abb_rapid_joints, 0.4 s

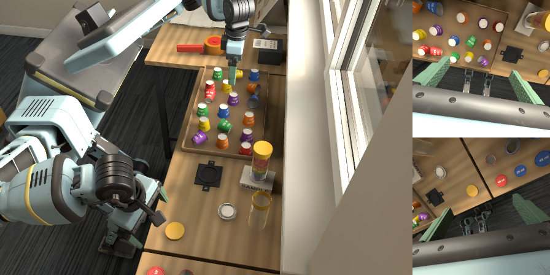R joints 41 110 7 107 121 -87 37, 413 -457 272, 16 17 -97, -28 -94 -21, 110. L joints 154 16 -98 72 119 -101 56, 541 82 328, 0 0 -100, 0 -100 0, 110. Torso joints 336. Base. Camera 614 -846 1002, -12 67 -73, 98 17 0
T_ROB_R: MoveAbsJ [41.4,110.3,7.2,107.1,120.7,-87.5,36.6], vmax, fine, tool0;
T_ROB_R: g_MoveTo 110.0;
T_ROB_L: MoveAbsJ [154.4,16.1,-97.5,71.7,119.2,-101.4,56.4], vmax, fine, tool0;
T_ROB_L: g_MoveTo 110.0;
Set_torso [336.2];
Set_base [0.0,0.0,0.0];

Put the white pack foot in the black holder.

T_ROB_R: MoveAbsJ [55.7,100.8,-9.7,107.4,116.6,-81.6,40.8], vmax, fine, tool0;
T_ROB_L: MoveAbsJ [154.4,16.1,-97.5,71.6,119.2,-101.4,56.4], vmax, fine, tool0;
Set_base [0.0,0.2,0.0];
